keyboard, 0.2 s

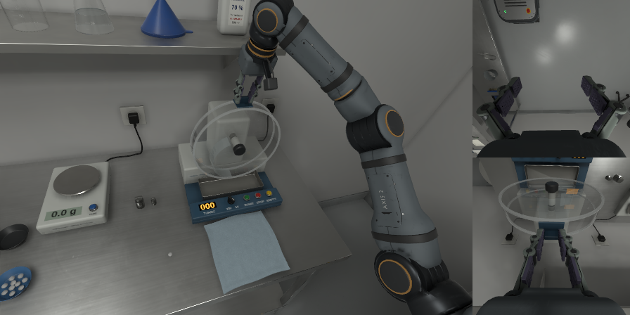R 62 312 581, -10 95 29, -95 0 -30, 27. L 269 469 -447, 0 100 0, 31 0 -95, 106. Camera 721, 9 68 73, 99 -12 0

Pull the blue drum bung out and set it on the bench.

R> r6 x27
